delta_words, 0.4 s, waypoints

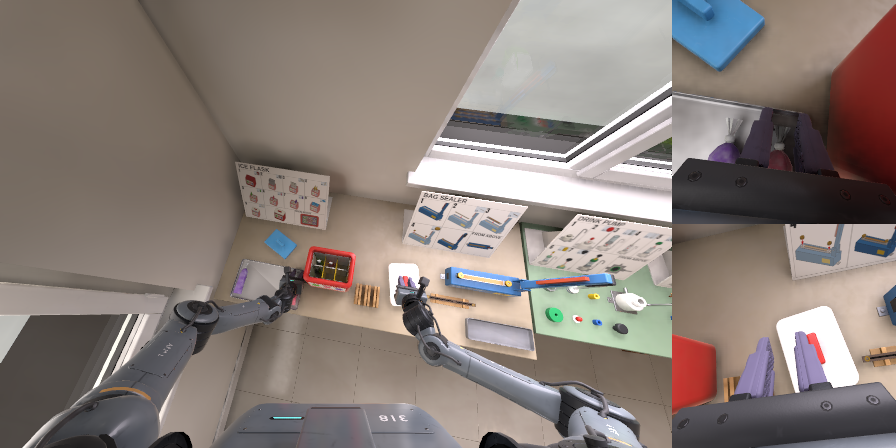R 260 866 107, 11 77 63, 99 0 -17, 26. L -174 1049 164, 12 79 61, 98 0 -19, 26. Base. Head 0 69. Camera 1074, 0 93 36, 100 0 0

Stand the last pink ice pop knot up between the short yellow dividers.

R right 0 tipaway 0 L down 2 away 2 close 4 B500500500
